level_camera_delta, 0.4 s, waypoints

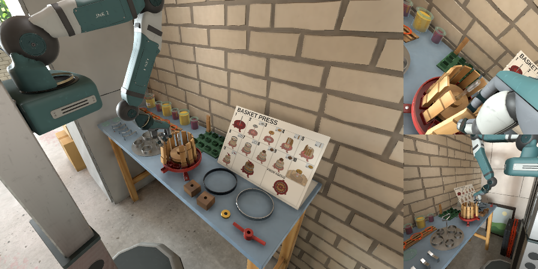R -205 522 750, 0 100 1, 78 0 63, 0, tips 15 35 124, 16 55 126, 7 43 72. Base. Camera 1535, -4 55 84, 100 7 0

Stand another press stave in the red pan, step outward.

R507504504502498495500t501508498i501492497m500500497 B500500500
